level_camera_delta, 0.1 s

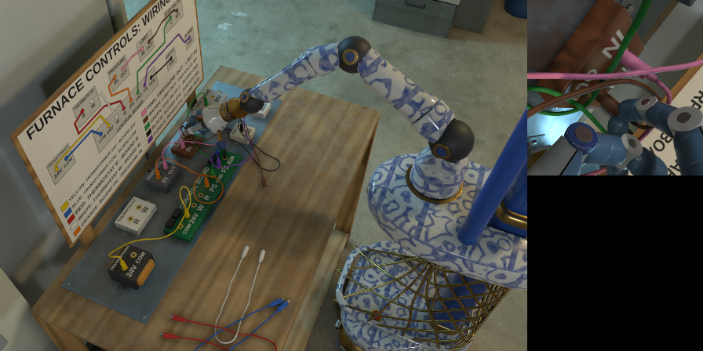R -228 1174 1145, -80 60 9, -59 -80 8, 16, tips 0 29 102, 9 6 143, -6 6 141. Base. Camera 2071, 1 77 63, 100 -1 0

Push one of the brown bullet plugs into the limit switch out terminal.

R497510502500500498485i486493492m512492491 B500500500
